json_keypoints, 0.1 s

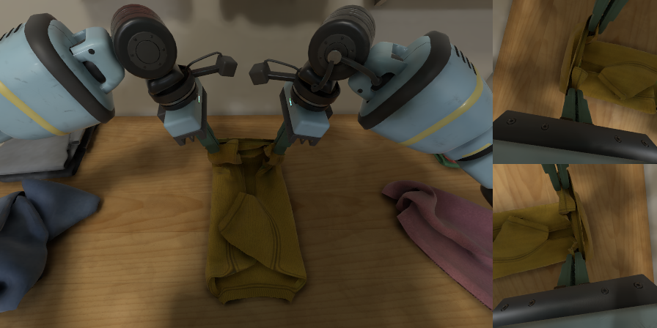R 574 -66 108, 17 26 -95, 98 5 19, 4. L 573 65 111, 16 -30 -94, -99 -10 -14, 2. Base. Head 0 45. Camera 228 0 404, 71 0 -71, 0 -100 0
{"right": {"points": [554.1, -97.0, 222.1, 562.8, -66.5, 105.8, 586.1, -65.3, 110.2]}, "left": {"points": [553.7, 100.8, 224.4, 561.9, 64.0, 109.9, 583.8, 66.1, 113.0]}, "base": [0.0, 0.0, 0.000], "head": [-0.001, 0.785]}

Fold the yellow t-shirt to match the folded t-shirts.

{"right": {"points": [553.2, -96.8, 222.6, 563.6, -66.3, 106.5, 584.2, -65.2, 110.5]}, "left": {"points": [552.1, 100.4, 225.3, 562.3, 64.6, 110.7, 582.0, 66.5, 113.6]}, "base": [-53.0, -2.7, 0.000], "head": [-0.001, 0.784]}
